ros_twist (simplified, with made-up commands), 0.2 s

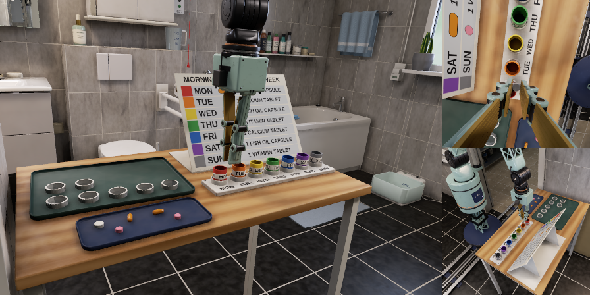R 706 -80 94, -1 2 -100, -100 0 1, 17. Camera 52 356 356, 81 -50 -30, -51 -86 6

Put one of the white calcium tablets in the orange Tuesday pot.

twist: {linear: {x: 0.045, y: -0.115, z: -0.034}, angular: {x: 0.00, y: 0.00, z: 0.00}}
gripper: {position: 0.014}
